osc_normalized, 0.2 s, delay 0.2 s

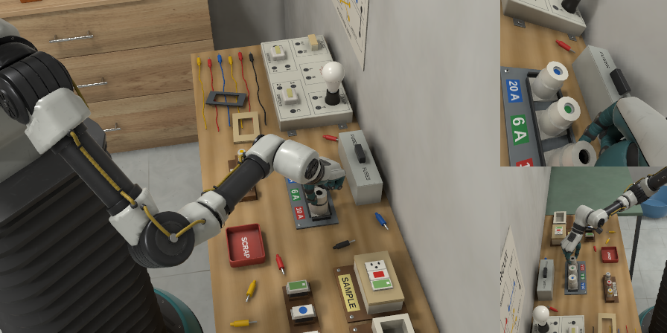R 442 -447 62, -1 -1 -100, 100 9 -1, 16, tips 14 26 124, 15 68 125, 6 45 63, -10 43 56, -22 42 51. Base. Camera -320 -1013 1093, 50 51 -70, 66 -74 -7

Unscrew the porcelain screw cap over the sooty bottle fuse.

[-0.001, -0.001, 0.002, 0.000, -0.001, 0.466, 0.99, 0.000, 0.000, 0.000, 0.000, 0.000, 0.000, 0.000, 0.000, 0.000, 0.000, 0.000, 0.000, 0.000, 0.000, 0.000, 0.000, 0.000, 0.000]
